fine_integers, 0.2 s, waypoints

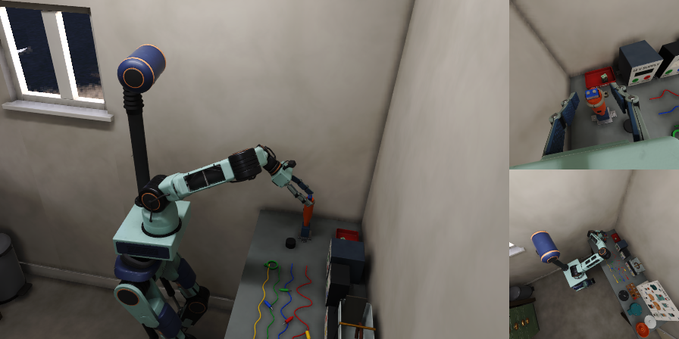R 584 276 217, 78 -6 -62, -7 -100 0, 73. Base. Camera 473 -1111 1186, -8 85 -52, 99 12 4
58381,27600,21742,28014,-987,13488,7326,0,0,0

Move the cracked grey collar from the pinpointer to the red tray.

58445,27385,21243,27911,-972,13709,7326,-12,-4,0
